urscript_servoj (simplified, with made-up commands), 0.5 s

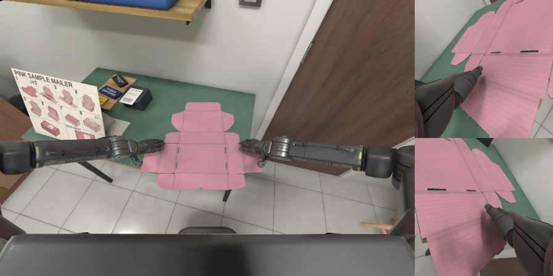R joints 61 54 -104 102 34 -33 48, 456 -205 783, -9 -6 -99, 87 49 -10, 23, tips 47 87 63, 22 120 81, 3 126 89, -15 121 82, -34 104 70. L joints 71 58 -117 99 40 -23 44, 457 257 782, -9 6 -99, -86 51 11, 26, tips 47 -87 62, 23 -122 80, 4 -129 85, -15 -121 82, -34 -103 72. Torso joints 780. Base. Head 0 56. Camera 125 0 1438, 55 0 -83, 0 -100 0
right: servoj([1.0597, 0.9483, -1.8195, 1.7788, 0.5960, -0.5827, 0.8420])
right: rq_move(181)
right: set_thumb([0.047, 0.087, 0.063])
right: set_index([0.022, 0.120, 0.081])
right: set_middle([0.003, 0.126, 0.089])
right: set_ring([-0.015, 0.121, 0.082])
right: set_little([-0.034, 0.104, 0.070])
left: servoj([1.2317, 1.0147, -2.0488, 1.7227, 0.7045, -0.3961, 0.7715])
left: rq_move(174)
left: set_thumb([0.047, -0.087, 0.062])
left: set_index([0.023, -0.122, 0.080])
left: set_middle([0.004, -0.129, 0.085])
left: set_ring([-0.015, -0.121, 0.082])
left: set_little([-0.034, -0.103, 0.072])
set_torso([0.780])
set_base([0.000, 0.000, 0.0000])
set_head([0.0013, 0.9803])

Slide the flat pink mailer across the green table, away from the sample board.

right: servoj([1.0223, 0.9876, -1.8064, 1.8325, 0.5372, -0.5958, 0.8745])
right: rq_move(178)
right: set_index([0.023, 0.120, 0.081])
right: set_middle([0.004, 0.129, 0.084])
right: set_little([-0.033, 0.105, 0.070])
left: servoj([1.1717, 1.0430, -1.9956, 1.7918, 0.6033, -0.4482, 0.8390])
left: rq_move(175)
left: set_index([0.023, -0.123, 0.079])
left: set_ring([-0.015, -0.122, 0.082])
set_base([0.000, 0.000, 0.0001])
